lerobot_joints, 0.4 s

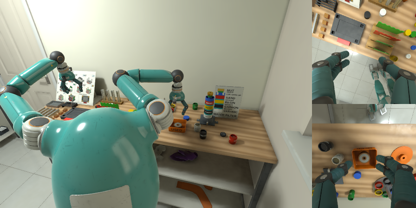R joints 127 -6 109 132 77 85 16, 316 -382 152, 1 0 -100, 40 92 0, 56, tips 0 -37 146, 12 36 146, -12 36 147. L joints 103 69 -56 91 -86 99 -52, 546 245 284, 25 -5 -97, -16 -99 1, 70, tips 0 44 145, 12 -43 146, -12 -43 146. Torso joints 458. Base. Camera -528 -148 708, 87 -11 -49, -16 -99 -6
{"right_j1.pos": 127.4, "right_j2.pos": -6.1, "right_j3.pos": 109.4, "right_j4.pos": 131.6, "right_j5.pos": 77.5, "right_j6.pos": 85.3, "right_j7.pos": 15.5, "right_grip.pos": 44, "right_thumb_x.pos": 0.0, "right_thumb_y.pos": -36.9, "right_thumb_z.pos": 145.5, "right_index_x.pos": 11.5, "right_index_y.pos": 36.2, "right_index_z.pos": 146.4, "right_middle_x.pos": -11.5, "right_middle_y.pos": 35.9, "right_middle_z.pos": 146.5, "left_j1.pos": 102.6, "left_j2.pos": 69.3, "left_j3.pos": -55.8, "left_j4.pos": 91.4, "left_j5.pos": -86.3, "left_j6.pos": 99.4, "left_j7.pos": -52.4, "left_grip.pos": 55, "left_thumb_x.pos": 0.0, "left_thumb_y.pos": 44.0, "left_thumb_z.pos": 145.5, "left_index_x.pos": 11.5, "left_index_y.pos": -42.6, "left_index_z.pos": 146.4, "left_middle_x.pos": -11.5, "left_middle_y.pos": -42.8, "left_middle_z.pos": 146.3, "t1.pos": 458.2, "forward.pos": 0.0, "left.pos": 0.0, "turn_left.pos": 0.0}

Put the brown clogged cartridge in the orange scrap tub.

{"done": true}
